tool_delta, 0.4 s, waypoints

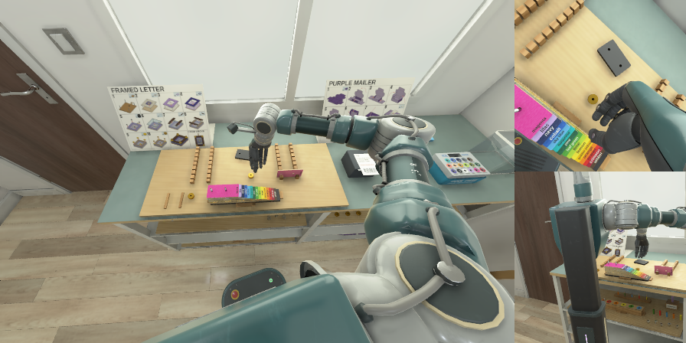R -11 549 386, -3 85 -53, -19 51 84, 12, tips 15 34 125, 21 61 125, 4 60 125, -13 61 122, -27 63 109. Base. Head -18 56. Camera 1466, 0 83 56, 100 0 0

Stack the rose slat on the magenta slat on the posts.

R372498485443491499499t500500500i500500500m500499500l500500500 B500500500
